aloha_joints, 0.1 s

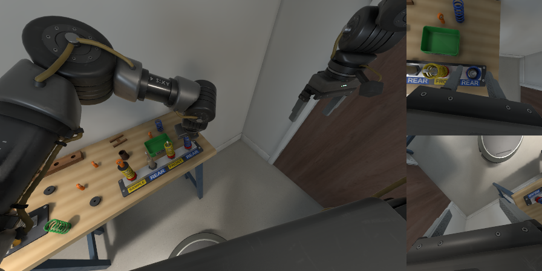R joints -10 137 18 126 -61 37 148, 376 -416 304, 0 0 -100, 0 100 0, 110. L joints 110 -17 -117 90 -72 -7 30, 547 -46 123, 49 12 -87, 24 -97 0, 52. Torso joints 740. Base. Camera 127 -19 584, 64 -15 -75, -23 -97 0
[1.923, -0.296, -2.048, 1.569, -1.258, -0.116, 0.526, 0.47, -0.179, 2.384, 0.309, 2.201, -1.058, 0.642, 2.584, 1.00, 0.740, 0.000, 0.000, 0.000]

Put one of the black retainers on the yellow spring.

[2.017, -0.236, -1.992, 1.633, -1.277, -0.044, 0.514, 0.47, -0.179, 2.387, 0.311, 2.200, -1.059, 0.645, 2.584, 1.00, 0.739, 0.000, 0.000, 0.000]
